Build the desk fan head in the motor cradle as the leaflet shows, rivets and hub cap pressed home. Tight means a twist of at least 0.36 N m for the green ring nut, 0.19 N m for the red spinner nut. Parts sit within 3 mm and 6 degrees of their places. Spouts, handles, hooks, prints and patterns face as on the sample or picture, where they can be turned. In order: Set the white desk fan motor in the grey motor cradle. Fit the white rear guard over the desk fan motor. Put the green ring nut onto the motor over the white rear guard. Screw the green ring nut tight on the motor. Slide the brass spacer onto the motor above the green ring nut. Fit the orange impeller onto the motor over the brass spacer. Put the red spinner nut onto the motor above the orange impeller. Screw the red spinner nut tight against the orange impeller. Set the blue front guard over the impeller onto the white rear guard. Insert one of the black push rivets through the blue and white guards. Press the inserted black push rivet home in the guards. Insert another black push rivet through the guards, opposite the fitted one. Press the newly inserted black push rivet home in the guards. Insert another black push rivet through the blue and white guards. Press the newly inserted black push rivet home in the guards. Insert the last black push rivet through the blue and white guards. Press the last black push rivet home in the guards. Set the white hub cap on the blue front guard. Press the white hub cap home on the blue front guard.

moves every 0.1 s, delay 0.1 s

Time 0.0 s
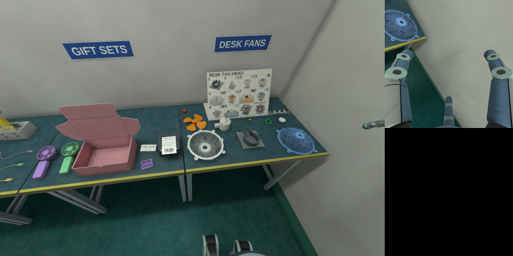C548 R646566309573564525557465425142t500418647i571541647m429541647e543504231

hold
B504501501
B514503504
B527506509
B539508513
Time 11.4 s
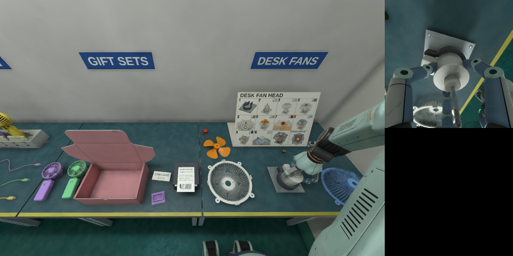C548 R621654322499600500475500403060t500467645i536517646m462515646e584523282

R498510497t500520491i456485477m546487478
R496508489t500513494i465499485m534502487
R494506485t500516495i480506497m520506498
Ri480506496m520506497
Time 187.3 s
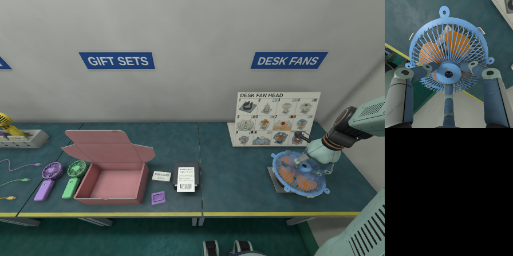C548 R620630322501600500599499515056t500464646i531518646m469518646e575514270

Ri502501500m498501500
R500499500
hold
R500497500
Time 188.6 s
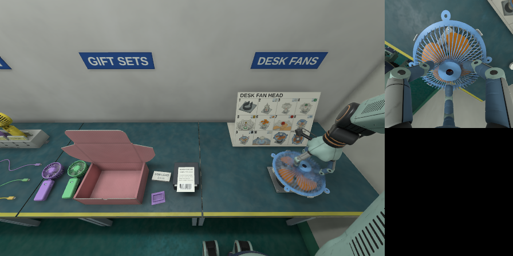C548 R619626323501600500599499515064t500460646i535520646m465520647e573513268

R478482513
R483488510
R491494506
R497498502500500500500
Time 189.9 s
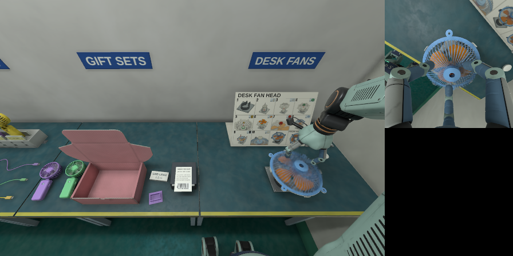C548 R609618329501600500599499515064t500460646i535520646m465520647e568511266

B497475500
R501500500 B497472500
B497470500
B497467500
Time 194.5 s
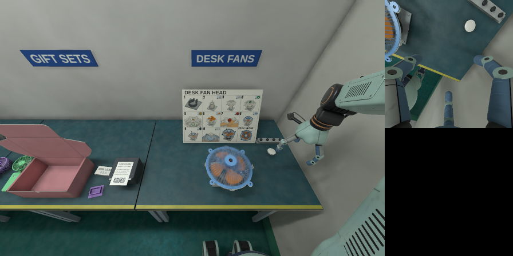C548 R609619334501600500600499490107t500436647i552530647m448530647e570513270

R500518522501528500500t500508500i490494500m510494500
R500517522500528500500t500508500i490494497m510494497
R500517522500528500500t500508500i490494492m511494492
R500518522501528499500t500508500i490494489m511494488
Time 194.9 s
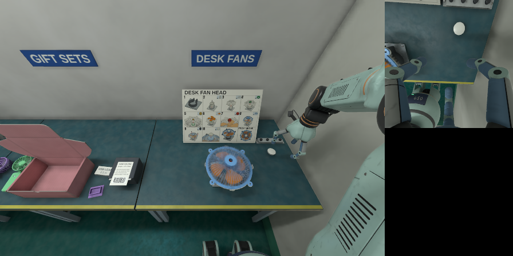C548 R609627344500600500587500450082t500445646i540523646m460523646e574518279

R500518522501528499500t500510498i489494489m511494489
R500517522501528500500t500512493i490495493m510495493
R500517522501529500500t500512490i491495497m509495497
R500517522501529500500t500512489m505497499
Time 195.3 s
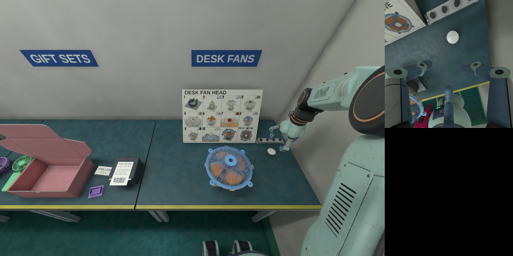C548 R609635354501600500558500419052t500458644i526515634m474515633e576525288

R500518523500528500500t500511493i495497500m504497500
R500519524500526500500t500508496m503498500
R500522527501522500500t500506499
R501525531501518499500t500505500
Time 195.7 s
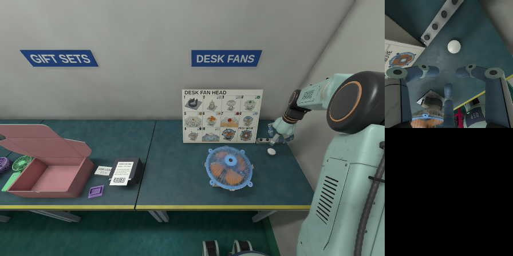C548 R609643364500600500519500402033t500472633i519511633m480511633e579534297

R500528534500512499500t500504500
R500530535501506500500t500503499i498499499m501499499
R500529529t500505497i494497496m505497497
R500524521t500501499i497498498m502499499
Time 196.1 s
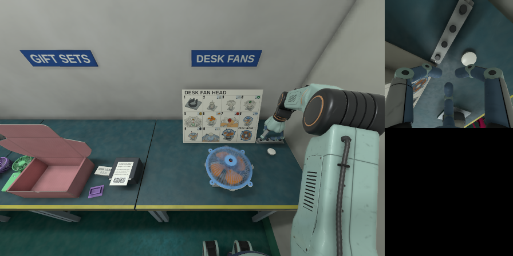C548 R609655378500600500500500400027t500478633i518511633m482510632e581549308

R500516512t500500501i501501501m499501501
R500509505
R500504502
hold
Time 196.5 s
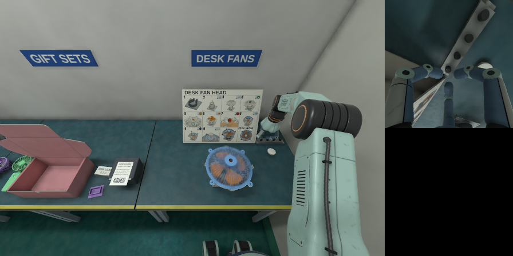C548 R609663385500600501500501400024t500479632i517510632m483510632e582558313

Ri501500500
hold
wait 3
R500504499
R499508499
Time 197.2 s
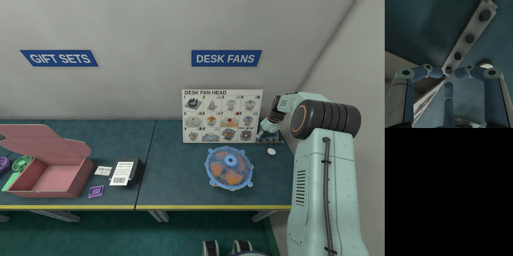C548 R609663385500600501500501400026t500479633i518510633m482510632e582558313

R499512499
R499514500
R500511500
R500508500
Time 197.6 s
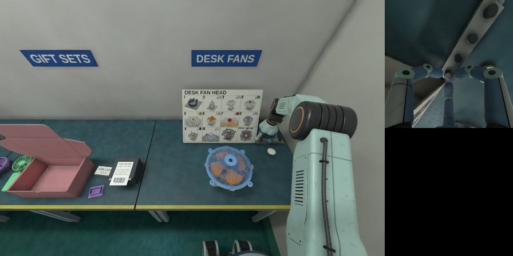C548 R609668385500600501500501400026t500479633i518510633m482510632e582561314

hold
hold
hold
R500500500
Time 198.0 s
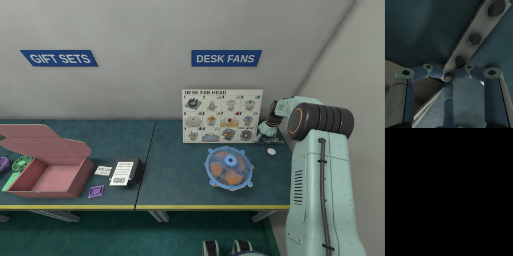C548 R609670384500600501500501400026t500479633i518510633m482510632e582562314

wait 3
Rt500505500i496498500m504498500
hold
Rt500505500i496498500m504498500
Rt500504500i496497500m504498500
Rt500504500i496497500m504498500
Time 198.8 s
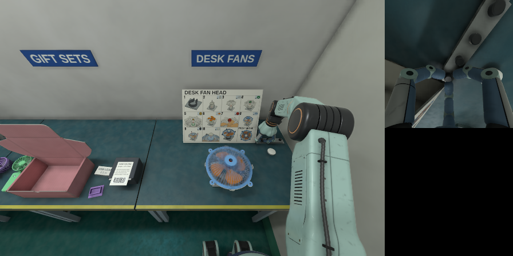C548 R609670384500600501500501400017t500484633i514508633m486508632e582562314

Rt500499500i496497500m504497500
Ri499500500m502499500
Rt500502498i497499498m502499498
Rt500506497i495498496m504498497
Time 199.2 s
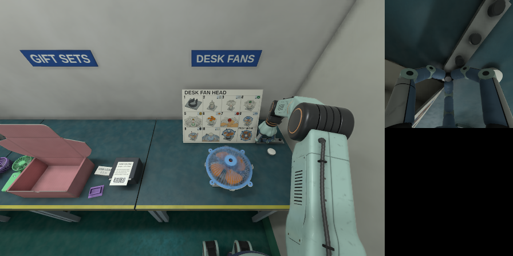C548 R609670384500600501500501400013t500484633i512506633m488507633e582562314

Rt500507497i493496495m507496495
Ri493496495
hold
hold
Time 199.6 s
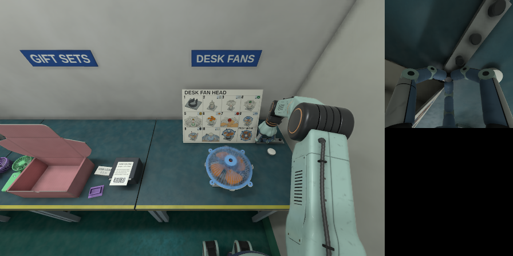C548 R609670385500600501500501400010t500486632i511506632m489506632e582562314

R500499500
R500497500
R500495500
R500492500
R500487499
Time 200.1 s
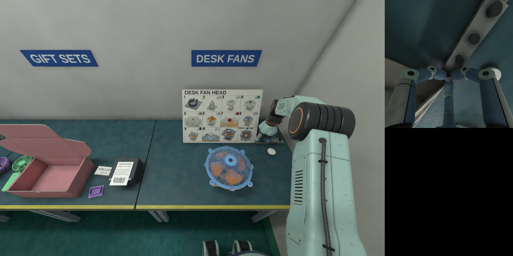C548 R609668385500600501500501400010t500486632i511506632m489506632e582561314

R500482498
R498474496
R496466493
R494457489
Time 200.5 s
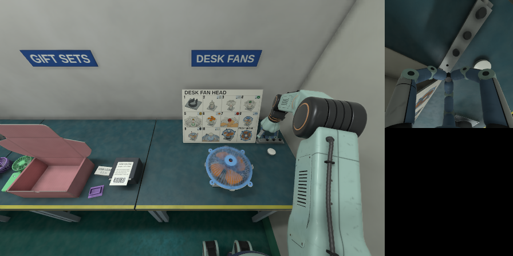C548 R608659383500600501500501400010t500486632i511506632m489507632e581556312

R491452485
R485453480499500500500
R479459476
R473469473499497500500
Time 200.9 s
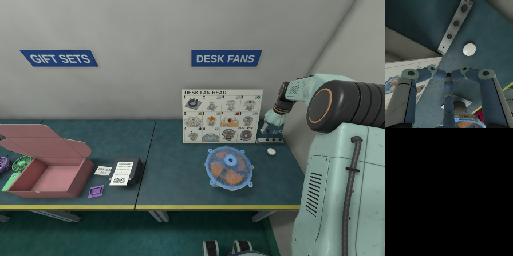C548 R603639376501600501500501400010t500486632i511506632m489507632e577540303

R467479471499492500500
R464488469499486500500
R464493469499481501500
R466495471499476501500
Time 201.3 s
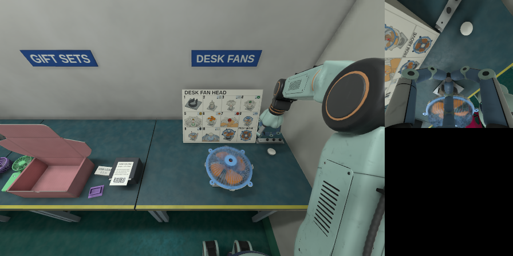C548 R589630363501600501515501401010t500486632i511506632m489507632e569526291

R466495473499473500500
R466495473499472500500
R467495473500472501500
R467495473500472501500t500505497i494497496m507497496
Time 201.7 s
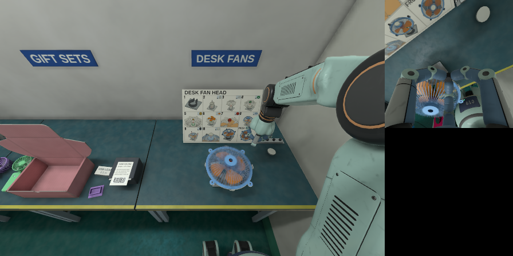C548 R574628351501600501553500415010t500486632i511506632m489507632e562517280

R468495473499472501500
R468496473499472500500
R467496473499471500500
R467495473499472501500
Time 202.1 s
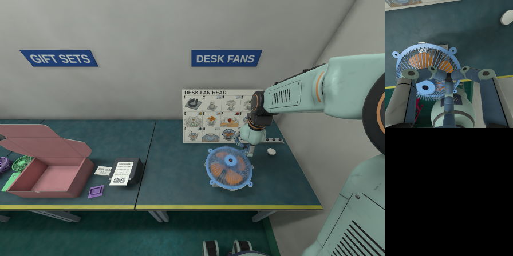C548 R559626339501600501584500446010t500486632i511507632m489507632e557512270

R467495472499472501500
R468495473500472501500
R467495473500472501500
R467496473499472501500
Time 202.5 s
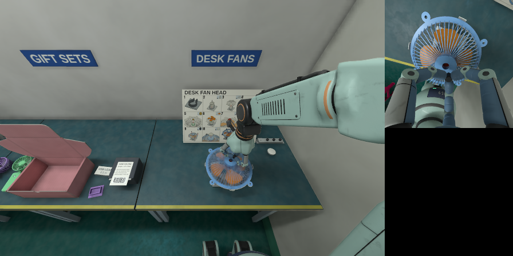C548 R545624327500600502599500486010t500486632i511507632m489507632e554508259

R468496473499472500500
R470499475499472500500
R471504477499471501500
R477513482499471501500
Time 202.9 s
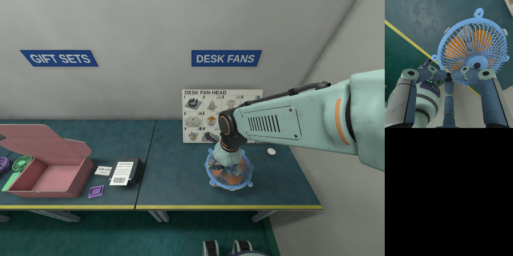C548 R531623315501600501596499530010t500486632i511507632m489507632e554506252

R484522487499472501500
R491527493500477501500
R496527497500483501500
R499519499500490500500
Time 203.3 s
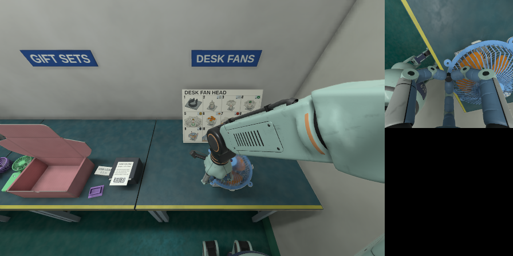C548 R524633310500600501577499563010t500486632i511507632m489507632e552506255

R500511500500496500500
R500505500
hold
hold
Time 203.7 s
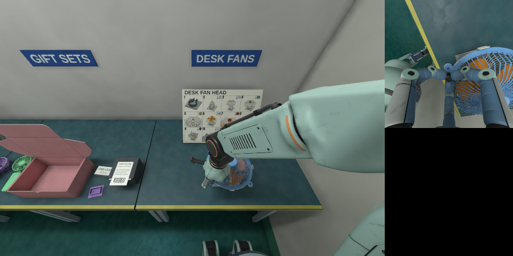C548 R524637310500600501573500568010t500486632i511507632m489507632e550508260

Ri493498496
hold
hold
hold
R499502500
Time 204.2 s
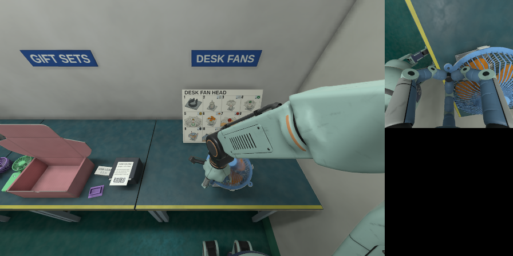C548 R524637310500600501573500568010t500487632i511507632m489507632e550508260

R498505500
R498508500
R498509500
R499507500
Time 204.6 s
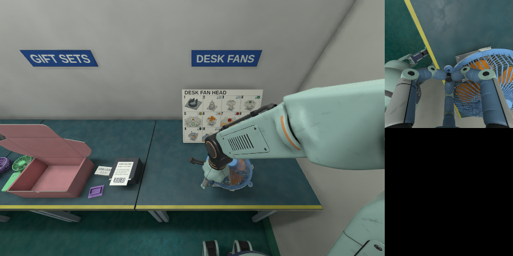C548 R524639310500600501573500568010t500487632i511507632m489507632e549509261

R500506500
R501505500
R500503499
hold
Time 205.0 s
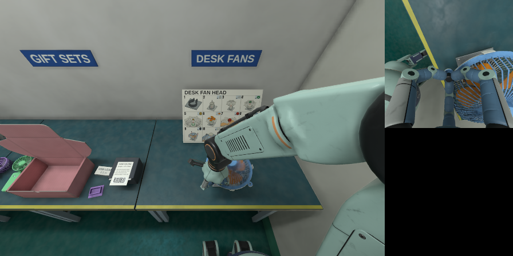C548 R524642310500600501573500568010t500487632i511507632m489507632e548509264

R500500500
hold
hold
hold
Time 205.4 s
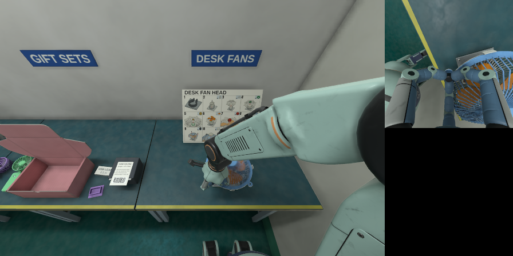C548 R523643310500600501573500568010t500487632i511507632m489507632e548510264

Rt500502498i497498498m504499497
Rt500499500i499500500m501500500
Rt500498500i502501500m498501500
Rt500496500i503502500m497502500
hold
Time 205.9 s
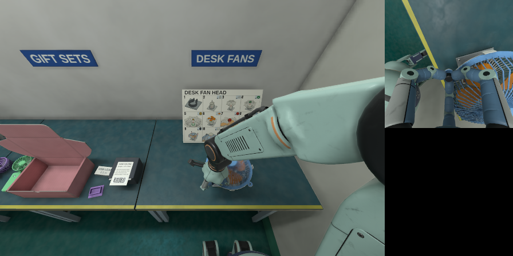C548 R523643310500600501573500568013t500485632i512508633m488508633e548509264

Rt500498500m498501500
hold
hold
R500499500
R500496500
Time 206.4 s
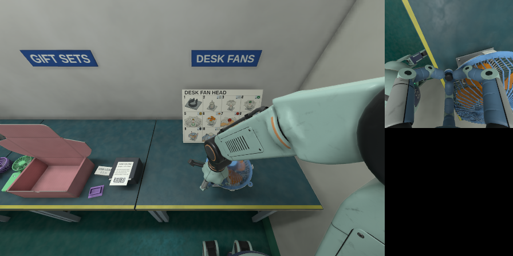C548 R523642310500600501573500568019t500482632i514509633m486509632e548509264

R500493500
R500493500i501500500m499500500
R500495500
R500497500
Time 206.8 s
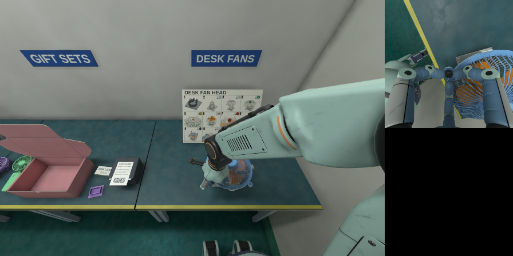C548 R523640310500600501573500568019t500482632i515509633m485509632e549509262

hold
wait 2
Rt500505500i496497500m504497500
hold
Rt500505500i496497500m504497500
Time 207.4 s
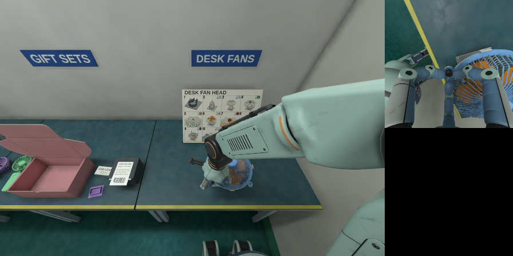C548 R523639310500600501573500568015t500485632i514508633m486508633e549508261

Rt500504500i496497500m504498500
Rt500504500i496497500m504498500
Rt500504500i495498500m504498500
Rt500504500i495498500m504497500
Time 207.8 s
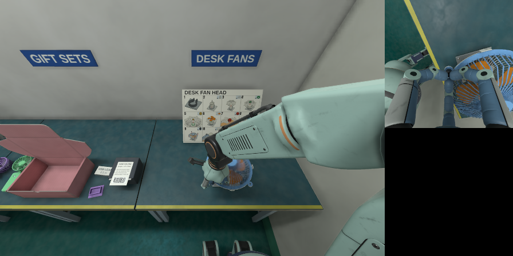C548 R523639310500600501573500568004t500490632i509505633m491505633e549508261

Rt500504500i495498500m504497500
R500501500t500501500i499499499m501499499
R500503500t500503498i496497497m504498497
R499505499i495497496
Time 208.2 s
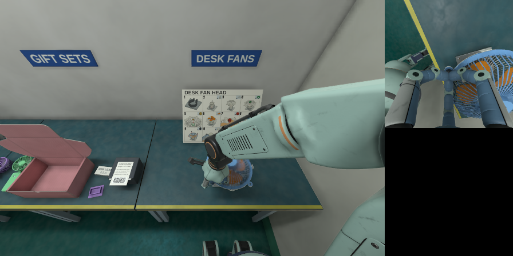C548 R523640310500600501573500568000t500492633i507504634m493504633e549509261

R498506497
R497508496
R497509497
R498510498m504498498
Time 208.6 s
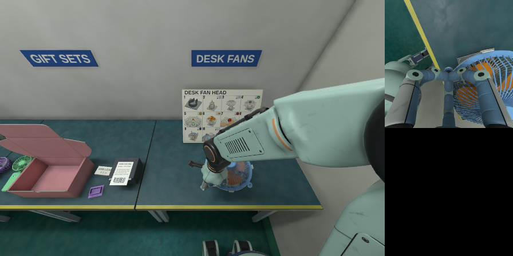C548 R522642309500600501573500568000t500492633i506504633m493504633e548509263

R499511499
R500512499t500506497i492495495m508495495
R500513499t500513491i483490485m518490486
R500513500t500519486i476486476m524486477
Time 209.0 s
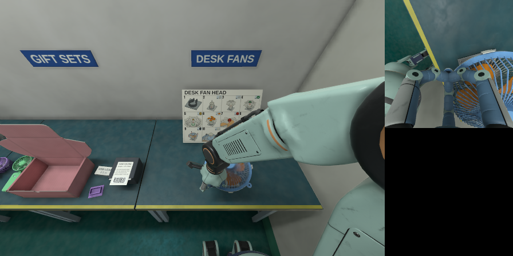C548 R522644309500600501573499568000t500493631i505503631m493503630e547510265

Ri475486475m525486476
Rt500518486
Rm524486477
hold
hold
R500512500
R500513500
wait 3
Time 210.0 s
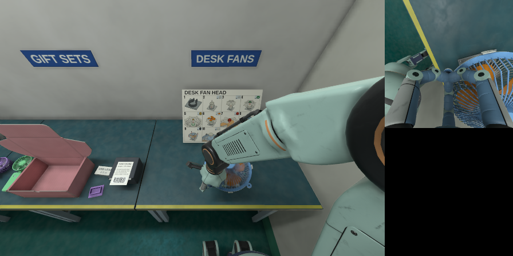C548 R522644309500600501573499568000t500494630i505503630m494503630e546510265

R501510501
R502508501
R503505503
R505502504t500519486
R506500505m524487476
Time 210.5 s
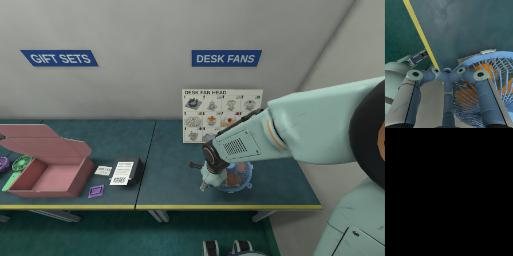C548 R523644309500600501573499568000t500494631i505502631m494502631e547510265

R505497505t500519485m524487475
R504492504
R501488502t500519484
R499487499i476486473
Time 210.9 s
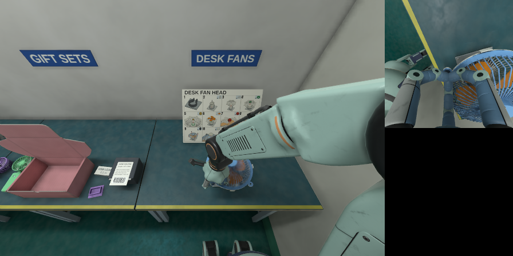C548 R524641310500600501573500568000t500494632i505503632m494502632e548509263

R498488498
R499493499
hold
R500500500
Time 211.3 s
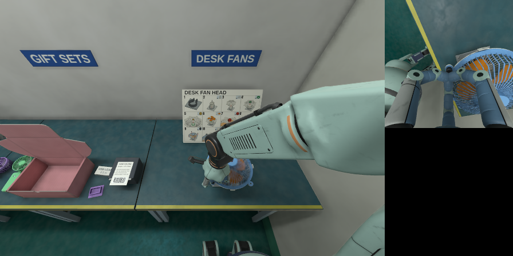C548 R524637310500600501573500568000t500494632i505503632m494502632e550508259

hold
hold
R500497500t500515486i479488477m521489478
R500492500t500503494i491496489m509496490
R500483500500499500500t500488501i508506499m493506499
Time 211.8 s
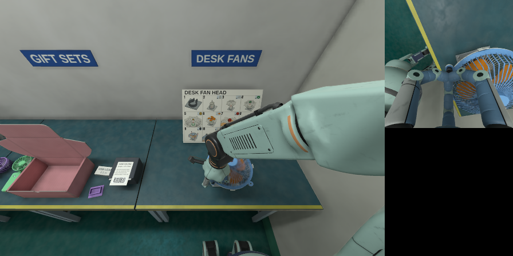C548 R524636310500600501573500568000t500494632i505503632m494502632e550508258

R501475501500497500500t500483502i514510501m487510501
R507471506500495500500m487509503
R515474511500493500500t500493501
R525483519499492500500i503502501m497502501
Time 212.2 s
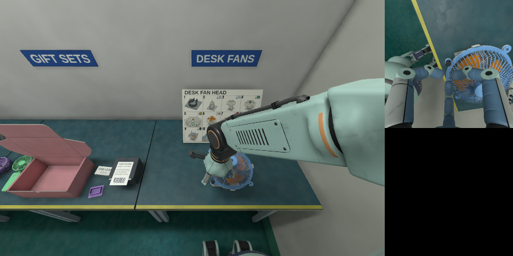C548 R525626311500600501570499571023t500479633i516510632m484510632e553506252

R535495526499490500500i501500500
R542507532500490500500t500501500
R546513535500490499500i500499500m500499500
R549516537500490499500
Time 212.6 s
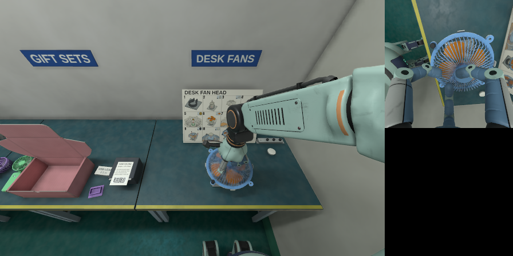C548 R539623321499600500560500580028t500477633i519512632m481512632e554506254

R549516537501489499500t500501500m501499500
R549516536501489499500
R549517536501490499500
R549517538501490499500
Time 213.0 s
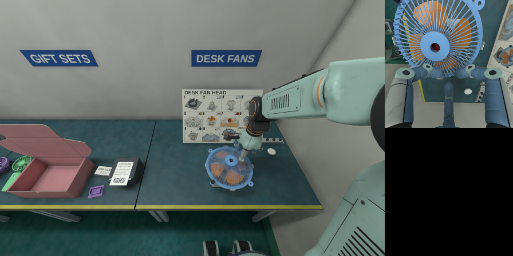C548 R561630337499600500546500589027t500479633i519511632m482511632e557512270

R549517537500490499500
R549517537500490499500
R549516537501490499500
R549517537501489499500
